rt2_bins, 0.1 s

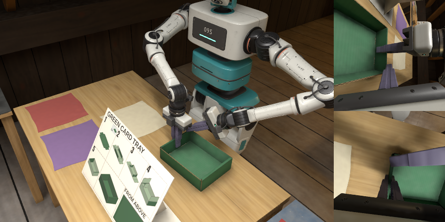R 427 135 36, 0 0 -100, -6 100 0, 9. L 358 136 84, 31 -77 -55, 19 -51 84, 0. Base. Camera 1053 871 920, -50 -64 -59, -79 62 0

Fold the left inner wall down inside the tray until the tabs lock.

0 128 128 128 128 128 128 255 128 128 126 128 128 128 255 128 128 128
